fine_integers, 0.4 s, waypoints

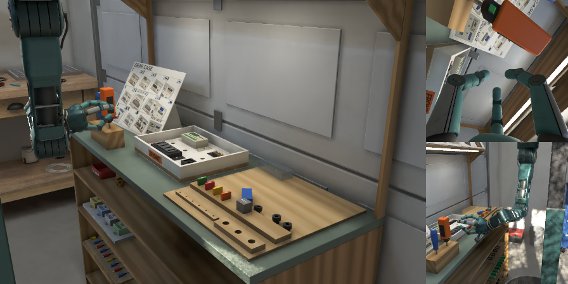R 361 385 1008, 99 11 9, -9 -1 100, 35, tips 0 -24 153, 23 13 153, -23 13 152. Base. Camera -148 -1057 1389, 52 79 -32, 83 -56 -1
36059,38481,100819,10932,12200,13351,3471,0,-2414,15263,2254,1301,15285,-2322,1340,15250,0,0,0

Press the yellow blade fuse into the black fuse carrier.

37878,28597,99599,7459,15373,10288,1422,0,-1380,14959,888,490,14785,-1064,634,14802,-3,0,2
